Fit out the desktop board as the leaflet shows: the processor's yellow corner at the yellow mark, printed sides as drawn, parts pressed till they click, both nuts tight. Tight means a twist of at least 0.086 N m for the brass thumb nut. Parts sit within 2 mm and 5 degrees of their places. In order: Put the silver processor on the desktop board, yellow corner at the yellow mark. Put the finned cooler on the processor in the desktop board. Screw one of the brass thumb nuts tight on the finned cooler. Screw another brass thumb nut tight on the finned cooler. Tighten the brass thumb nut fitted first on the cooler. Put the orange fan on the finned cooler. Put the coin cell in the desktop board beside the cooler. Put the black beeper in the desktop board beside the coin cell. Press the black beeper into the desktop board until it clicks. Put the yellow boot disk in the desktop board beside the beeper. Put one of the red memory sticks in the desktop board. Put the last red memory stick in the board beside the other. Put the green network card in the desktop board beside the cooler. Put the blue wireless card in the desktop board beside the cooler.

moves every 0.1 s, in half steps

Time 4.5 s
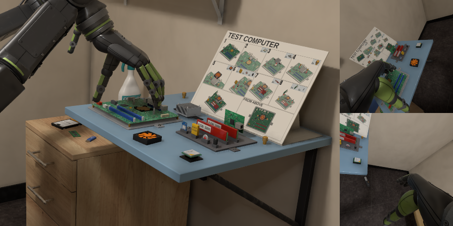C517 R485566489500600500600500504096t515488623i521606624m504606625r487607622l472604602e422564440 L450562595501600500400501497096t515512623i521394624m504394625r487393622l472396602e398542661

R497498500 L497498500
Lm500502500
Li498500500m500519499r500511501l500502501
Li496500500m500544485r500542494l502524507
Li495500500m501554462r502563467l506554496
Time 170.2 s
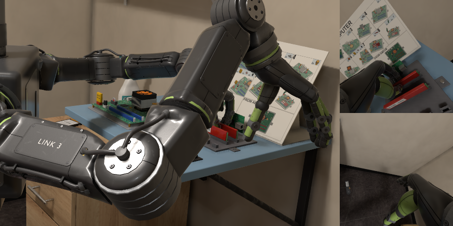C517 R553566449500600500599500514096t515488623i521606624m504606625r487607622l472604602e496564394 L545608596509599507422512439007t516465624i524443625m506443625r490459566l478461559e453578613

Lt499497500i500505500m500505500
Lt500496500i499500500m501500500
Lt501494498i498504498m500503498
Lt501487495i498507497m499507496r500500497l501499498
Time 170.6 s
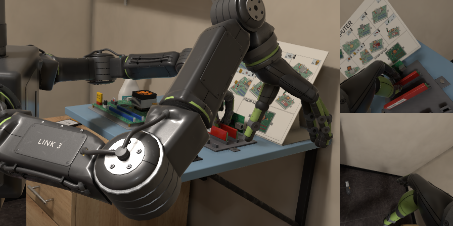C517 R553566449500600500599500514096t515488623i521606624m504606625r487607622l472604602e496564394 L545608597509599507422512439004t515463624i524444626m507444626r490459566l478461559e453578613

Lt502482493i498511496m499510495
Lr500500497l501499497
Lm500510495r500500497
L497496500l500500498
L499492498r500500497l500500498
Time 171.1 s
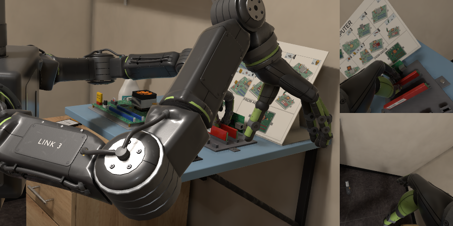C517 R553566449500600500599500514096t515488623i521606624m504606625r487607622l472604602e496564394 L545608597509599507422512439002t516462624i524446625m507445625r490459561l479460556e453578613

L499486498
L499478498r500499497l500499498
L488464501e494484505
L472446506r500499498l500499498e486472511
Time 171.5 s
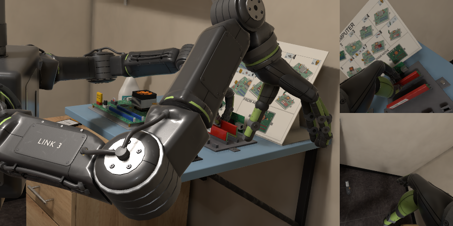C517 R553566449500600500599500514096t515488623i521606624m504606625r487607622l472604602e496564394 L544604597509599507422512439002t516463624i524446625m507446625r490459558l478459553e453577613

L445444516
L416462525
L398480531t502482493r500499499l500500499
L391492532
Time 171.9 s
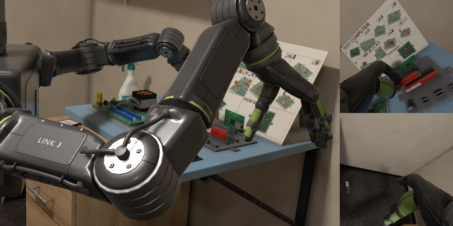C517 R553566449500600500599500514096t515488623i521606624m504606625r487607622l472604602e496564394 L528596602510599508422513439002t516463624i524446625m507446625r490458557l478458552e439573620

L391496532
L391498532
L391498532
L391498532
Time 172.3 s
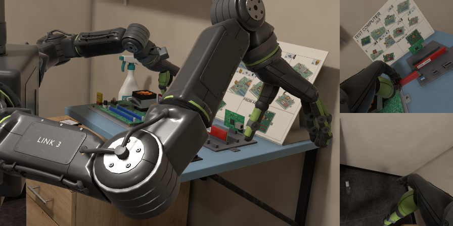C517 R553566449500600500599500514096t515488623i521606624m504606625r487607622l472604602e496564394 L505596609510599508422513439002t516462624i524446625m507446625r490458556l478458551e413568624

L391498532
L390498530e360466470
L394502529498502501500e365476456
L403510528
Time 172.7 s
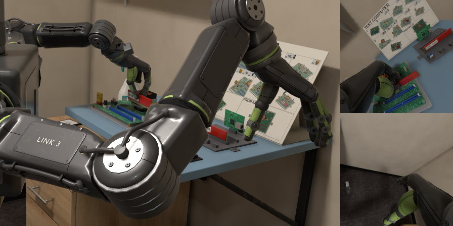C517 R553566449500600500599500514096t515488623i521606624m504606625r487607622l472604602e496564394 L481596616510599508422512439002t516462624i524446625m507446625r490458556l478458551e383561618

L426518521
L457522512
L484520505
L497512500
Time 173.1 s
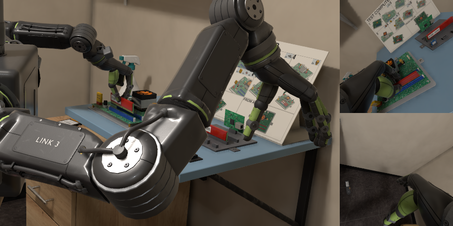C517 R553566449500600500599500514096t515488623i521606624m504606625r487607622l472604602e496564394 L470601619510599507421512440002t516462624i524446625m507446625r490458556l478458551e370559610

L502506499
L502502499
L500500500
hold
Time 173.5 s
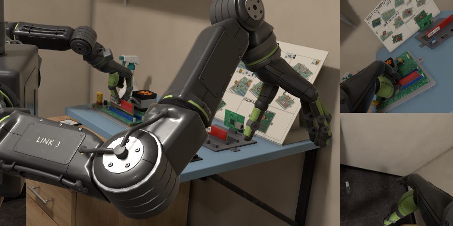C517 R553566449500600500599500514096t515488623i521606624m504606625r487607622l472604602e496564394 L470602619509599507421512439002t516462624i524446625m507446625r490458556l478458551e370559610

hold
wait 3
L503498498
hold
hold
